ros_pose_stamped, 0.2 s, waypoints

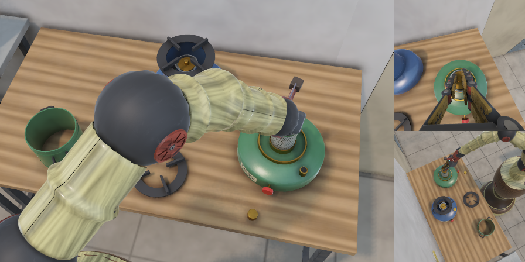R 670 -250 206, 55 -4 -83, -6 -100 0, 12. Camera 54 -287 1151, 45 22 -86, 37 -93 -5
pose: {position: {x: 0.6704, y: -0.2502, z: 0.2062}, orientation: {x: 0.957, y: -0.030, z: 0.290, w: 0.011}}
gripper: {position: 0.0125}

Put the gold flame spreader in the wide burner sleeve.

pose: {position: {x: 0.6697, y: -0.2507, z: 0.2025}, orientation: {x: 0.956, y: -0.030, z: 0.290, w: 0.010}}
gripper: {position: 0.0072}
